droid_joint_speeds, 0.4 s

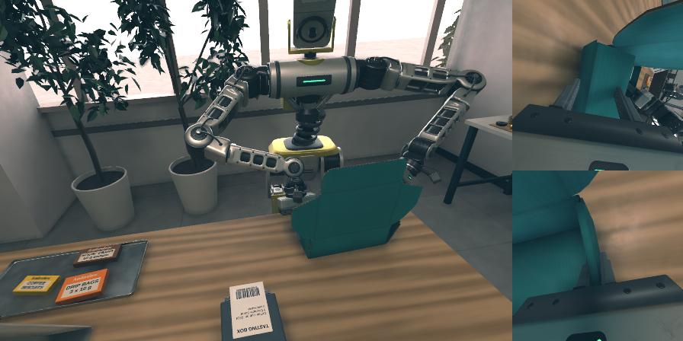R joints 62 35 -100 111 -148 70 83, 413 -92 26, 43 7 -90, 14 -99 -1, 11. L joints 67 73 -108 122 -116 13 69, 370 167 89, 38 -64 -66, 8 -69 72, 63. Torso joints 467. Base. Camera 1007 -224 584, -88 1 -48, 4 100 -6

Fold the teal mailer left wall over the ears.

[0.00, 0.00, 0.00, 0.00, 0.00, 0.00, 0.00, 0.90, -0.29, -0.11, 0.39, 0.15, -0.79, 0.48, 0.74, 0.53, 0.000, 0.000, 0.000, 0.000]
